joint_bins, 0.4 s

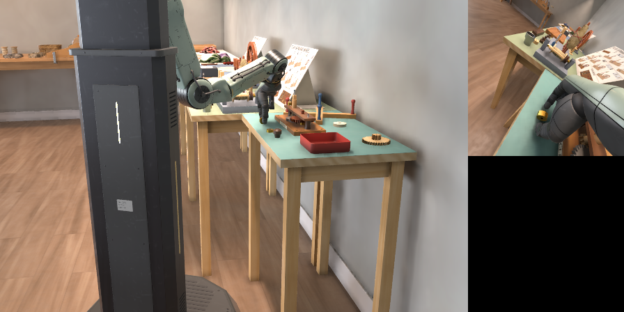R joints 41 13 97 32 -90 -57, 534 -237 824, 0 0 -100, 93 38 0, 22, tips 19 27 148, 20 85 150, 8 53 89, -14 48 80. Torso joints 650. Base. Camera -1243 -601 1216, 92 25 -29, 26 -97 -1

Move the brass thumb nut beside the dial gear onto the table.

128 129 136 127 122 135 49 128 128 128 128 128 128 128 128 128 128 128 128 128 128 128 128
